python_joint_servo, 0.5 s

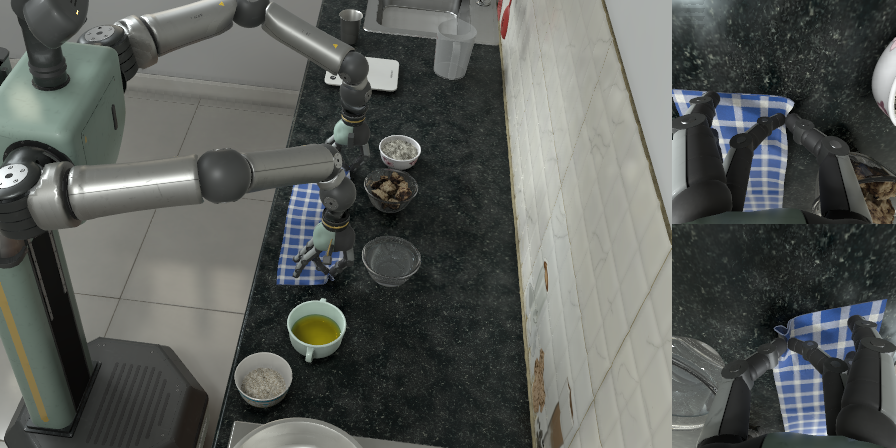R joints 101 -8 -127 61 -60 27 -17, 607 34 29, 0 0 -100, -100 0 0, 0, tips 0 -6 145, 23 77 145, 0 11 147, -23 84 143. L joints 101 44 -124 70 -67 16 -63, 612 412 28, 1 -1 -100, 100 0 1, 0, tips 0 11 146, 23 -78 145, 0 -5 149, -23 -87 141. Torso joints 735. Camera 668 -1176 1345, -3 72 -69, 99 11 6
right.servo_j([1.758, -0.147, -2.222, 1.058, -1.042, 0.477, -0.300])
right.gripper.move(0.000)
right.move_thumb(0.000, -0.006, 0.145)
right.move_index(0.023, 0.077, 0.145)
right.move_middle(0.000, 0.011, 0.147)
right.move_ring(-0.023, 0.084, 0.143)
left.servo_j([1.760, 0.764, -2.163, 1.219, -1.165, 0.287, -1.099])
left.gripper.move(0.000)
left.move_thumb(0.000, 0.011, 0.146)
left.move_index(0.023, -0.078, 0.145)
left.move_middle(0.000, -0.005, 0.149)
left.move_ring(-0.023, -0.087, 0.141)
torso.move(0.735)

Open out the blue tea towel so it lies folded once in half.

right.gripper.move(0.034)
right.move_thumb(0.000, -0.027, 0.145)
right.move_index(0.023, 0.102, 0.130)
right.move_middle(0.000, 0.024, 0.147)
right.move_ring(-0.023, 0.100, 0.132)
left.gripper.move(0.033)
left.move_thumb(0.000, 0.026, 0.145)
left.move_index(0.023, -0.102, 0.129)
left.move_middle(0.000, -0.025, 0.147)
left.move_ring(-0.023, -0.101, 0.130)
